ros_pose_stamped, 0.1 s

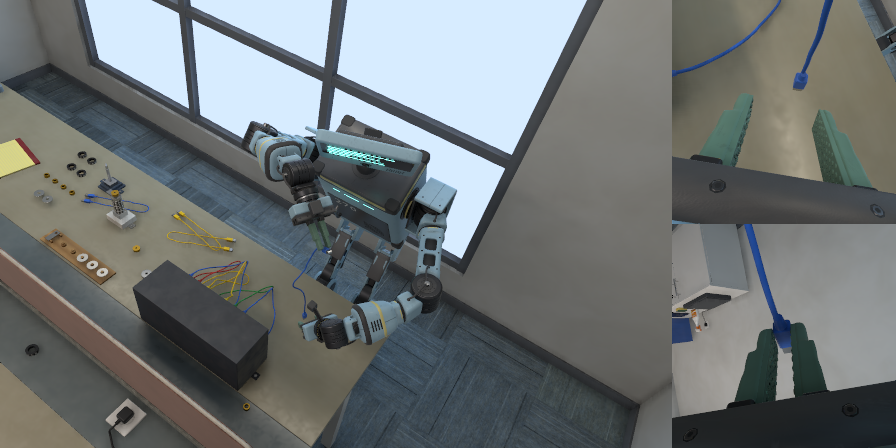R 573 110 558, 43 75 -50, -87 50 0, 13. L 562 97 147, -35 -60 -72, -86 50 1, 50. Base. Camera 1361 501 1568, -63 -29 -72, -53 84 12
right_pose: {position: {x: 0.5733, y: 0.1095, z: 0.5575}, orientation: {x: -0.434, y: 0.751, z: 0.247, w: 0.433}}
right_gripper: {position: 0.0128}
left_pose: {position: {x: 0.5616, y: 0.0974, z: 0.1467}, orientation: {x: 0.464, y: -0.803, z: 0.183, w: 0.325}}
left_gripper: {position: 0.0498}
base: {forward: 0.0000, left: 0.0000, turn_left: 0.000}

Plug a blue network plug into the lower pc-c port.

right_pose: {position: {x: 0.5735, y: 0.1121, z: 0.5573}, orientation: {x: -0.434, y: 0.751, z: 0.246, w: 0.432}}
right_gripper: {position: 0.0000}
left_pose: {position: {x: 0.5620, y: 0.0991, z: 0.1464}, orientation: {x: 0.464, y: -0.803, z: 0.185, w: 0.325}}
base: {forward: -0.0030, left: -0.0067, turn_left: -0.022}
